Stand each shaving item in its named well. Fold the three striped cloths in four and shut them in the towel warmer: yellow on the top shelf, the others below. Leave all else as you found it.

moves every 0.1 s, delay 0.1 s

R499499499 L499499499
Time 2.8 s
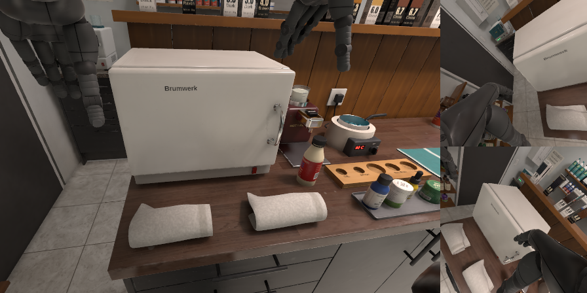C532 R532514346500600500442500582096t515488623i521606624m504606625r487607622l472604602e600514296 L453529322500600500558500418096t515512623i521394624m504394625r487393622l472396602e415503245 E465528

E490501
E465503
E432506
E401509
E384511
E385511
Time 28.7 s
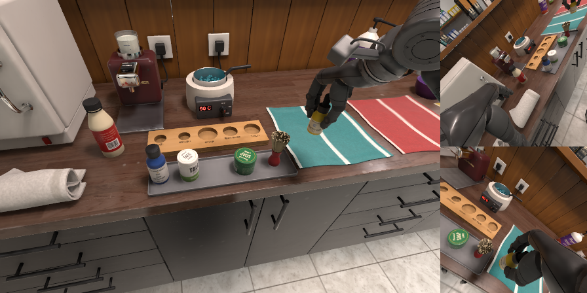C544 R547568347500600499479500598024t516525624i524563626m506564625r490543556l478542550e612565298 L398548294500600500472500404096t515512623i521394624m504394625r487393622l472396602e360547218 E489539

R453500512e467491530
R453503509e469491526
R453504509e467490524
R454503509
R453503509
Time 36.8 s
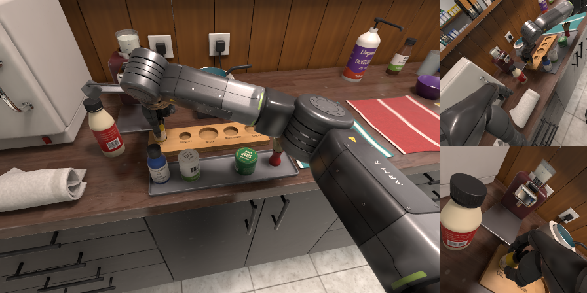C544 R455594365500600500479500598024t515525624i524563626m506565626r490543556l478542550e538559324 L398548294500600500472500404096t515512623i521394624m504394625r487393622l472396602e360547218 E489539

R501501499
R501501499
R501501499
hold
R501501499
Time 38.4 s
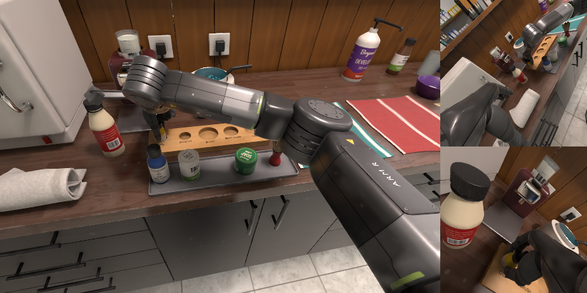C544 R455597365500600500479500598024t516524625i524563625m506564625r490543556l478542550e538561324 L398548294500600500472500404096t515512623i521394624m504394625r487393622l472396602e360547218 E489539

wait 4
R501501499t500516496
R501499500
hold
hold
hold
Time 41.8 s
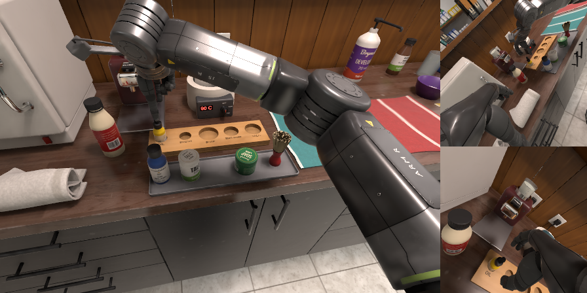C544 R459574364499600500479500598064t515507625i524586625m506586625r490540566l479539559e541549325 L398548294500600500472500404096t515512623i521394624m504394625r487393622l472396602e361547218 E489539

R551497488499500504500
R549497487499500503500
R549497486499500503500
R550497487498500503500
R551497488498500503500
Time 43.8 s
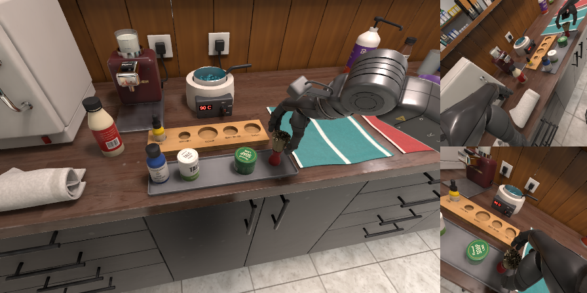C544 R534585347483598497479500598064t515507625i524586625m506586625r490540566l479539559e616563293 L398547293500600500472500404096t515512623i521394624m504394625r487393622l472396602e360547218 E489539

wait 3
R499500501
hold
hold
R500499500
hold
hold
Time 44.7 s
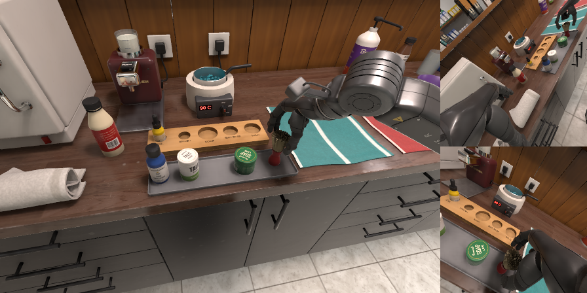C544 R533586347483598497479499598064t515507625i524586625m506586625r490540566l479539559e615564294 L398547293500600500472500404096t515512623i521394624m504394625r487393622l472396602e360547218 E489539

R500500500
R500503500
R500505500
R501505499
R501505499
R501505500
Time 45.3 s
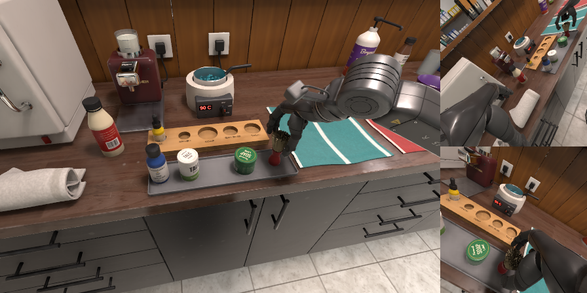C544 R533587347482598497479499598064t515507625i524586625m506586625r490540566l479539559e615564293 L398547293500600500472500404096t515512623i521394624m504394625r487393622l472396602e360547218 E489539

R501505500
R501505500
R500506500
R500505500
R500505500
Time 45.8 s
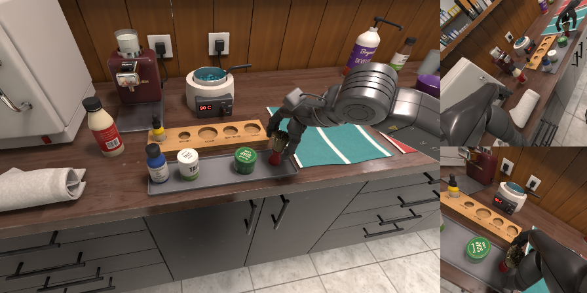C544 R533590347483598497479499598064t515507625i524586625m506586625r490540566l479539559e616565292 L398547293500600500472500404096t515512623i521394624m504394625r487393622l472396602e360547218 E489539

R501505499499500500500
R501505499
R501505500
R501505500
R500505500
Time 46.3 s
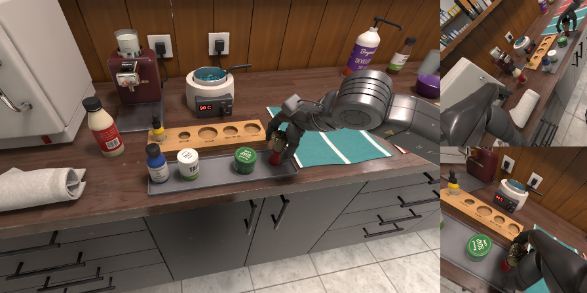C544 R533593347483598496479500598064t515507625i524586625m506586625r490540566l479539559e616566292 L398547293500600500472500404096t515512623i521394624m504394625r487393622l472396602e360547218 E489539

R500504500
hold
hold
hold
Rt500504500i500495500m500495500
hold
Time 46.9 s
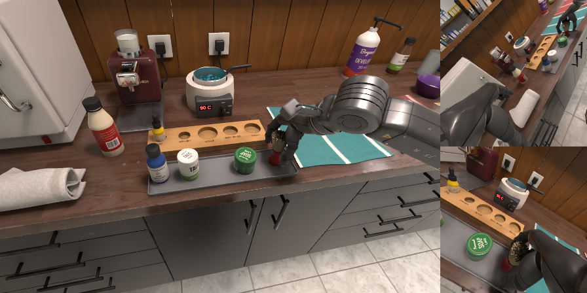C544 R533595347483598496479500598064t515507625i524586625m506586625r490540566l479539559e616566292 L398547293500600500472500404096t515512623i521394624m504394625r487393622l472396602e360547218 E489539

Rt500504500i500495500m500495500
Rt500504500i500495500m500495500
Rt500504500i500495500m500495500
Rt500504500i500495500m500495500
Rt500504500i500495500m500495500
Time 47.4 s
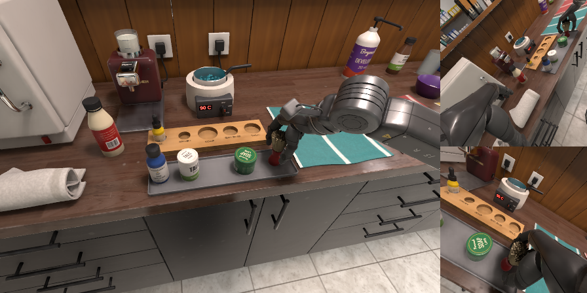C544 R533595347483598496479500598049t515514625i523577625m506577625r490540566l479539559e616566292 L398547293500600500472500404096t515512623i521394624m504394625r487393622l472396602e360547218 E489539

Rt500504500i500495500m500495500
Rt500504500i500495500m500495500
Rt500505500i500495500m500495500
Rt499505500i500495500m500495500
Rt499505500i500495500m500495500
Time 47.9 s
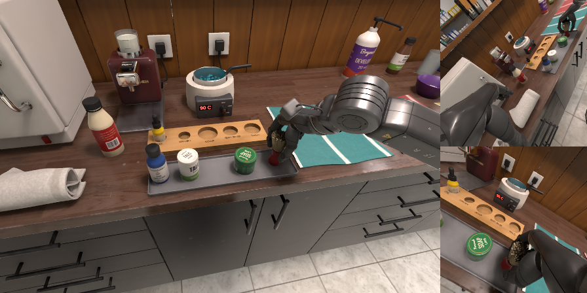C544 R533595347483598496479500598034t516520625i523569625m506569625r490540566l479539559e616566292 L398547293500600500472500404096t515512623i521394624m504394625r487393622l472396602e360547218 E489539

Rt500505500i500495500m500495500
Rt500506500i500495500m500495500
Rt500506500i500495500m500495500
Rt500506500i500495500m500495500
Rt500506500i500495500m500495500
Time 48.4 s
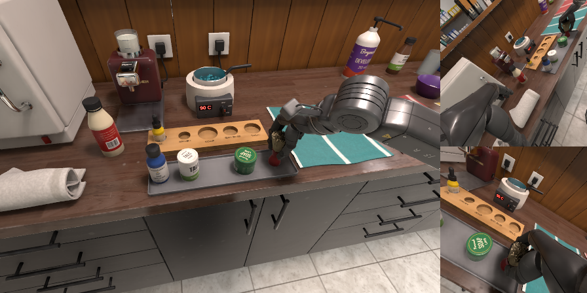C544 R533595347483598496479500598019t515528625i524562626m506562626r490540566l479539559e616566292 L398547293500600500472500404096t515512623i521394624m504394625r487393622l472396602e360547218 E489539

Rt500501500i500494500m500500499
Rt500504499i500498500m500498499
Rt501510497i499497498m500495498r500500499l500500499
Rt501513496i499497498m500494498r500500497l501500497
Rt501512497i499496498
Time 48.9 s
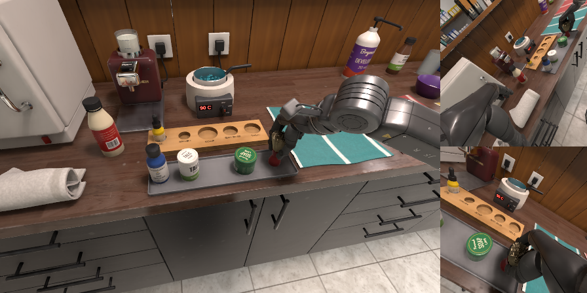C544 R533595347483598496479500598015t515529625i524559626m506561626r490540565l479539559e616566292 L398547293500600500472500404096t515512623i521394624m504394625r487393622l472396602e360547218 E489539

Rr500500497l501501497
Rr500500497l501500497
Rl500500498
Rr500500497l500500498
hold
Rr500501497l500501498
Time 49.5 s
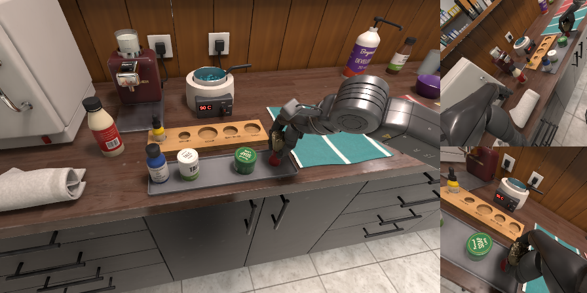C544 R533595347483598496479500598015t515530625i524559625m506561626r491540560l479539554e616566292 L398547293500600500472500404096t515512623i521394624m504394625r487393622l472396602e360547218 E489539

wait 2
Rr499501499l500501499
R500498500
R500492500
R500484501r500501499l500501499
R500475502
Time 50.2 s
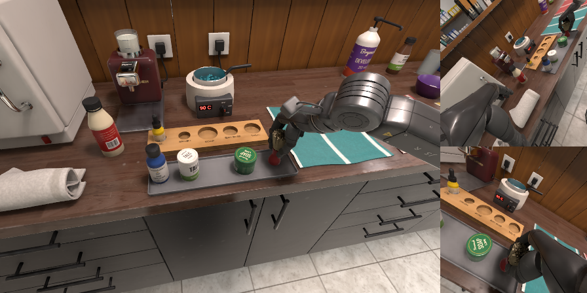C544 R533593347483598496479500598015t515530625i524559625m506561626r490541557l478541552e616566292 L398547293500600500472500404096t515512623i521394624m504394625r487393622l472396602e360547218 E489539

R498470503
R489474511
R479482520
R472490526500499500500
R469494528
